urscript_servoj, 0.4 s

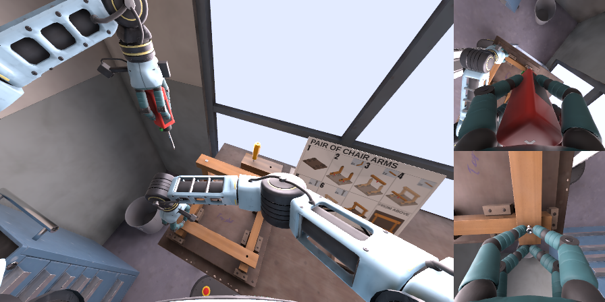R joints 60 -19 -95 62 -117 81 112, 337 178 90, -2 1 -100, -89 45 2, 8, tips 19 -11 132, 19 13 131, -19 7 130, -19 -8 131. L joints 111 38 -88 86 -75 106 59, 500 182 447, 0 1 -100, 99 16 0, 17, tips 19 16 130, 19 -17 130, -19 -18 130, -19 18 130. Torso joints 809. Base. Head 0 49. Camera 133 3 707, 66 0 -75, 0 -100 0
servoj([1.0443, -0.3299, -1.6620, 1.0873, -2.0382, 1.4119, 1.9461]) # right
rq_move(238) # right
set_thumb([0.019, -0.011, 0.132]) # right
set_index([0.019, 0.013, 0.131]) # right
set_middle([-0.019, 0.007, 0.130]) # right
set_ring([-0.019, -0.008, 0.131]) # right
servoj([1.9292, 0.6656, -1.5355, 1.4974, -1.3098, 1.8485, 1.0336]) # left
rq_move(217) # left
set_thumb([0.019, 0.016, 0.130]) # left
set_index([0.019, -0.017, 0.130]) # left
set_middle([-0.019, -0.018, 0.130]) # left
set_ring([-0.019, 0.018, 0.130]) # left
set_torso([0.809])
set_base([0.000, 0.000, 0.0000])
set_head([0.0020, 0.8507])

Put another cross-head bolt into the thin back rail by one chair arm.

servoj([1.0438, -0.3291, -1.6624, 1.0886, -2.0387, 1.4117, 1.9473]) # right
rq_move(240) # right
set_thumb([0.019, -0.012, 0.132]) # right
set_index([0.019, 0.013, 0.132]) # right
set_middle([-0.019, 0.008, 0.130]) # right
set_ring([-0.019, -0.008, 0.130]) # right
servoj([1.9307, 0.6653, -1.5345, 1.4970, -1.3088, 1.8502, 1.0340]) # left
rq_move(251) # left
set_thumb([0.017, -0.013, 0.114]) # left
set_index([0.024, 0.026, 0.096]) # left
set_middle([-0.014, 0.025, 0.099]) # left
set_ring([-0.014, -0.026, 0.096]) # left
set_base([0.000, 0.000, -0.0001])
set_head([0.0047, 0.8513])
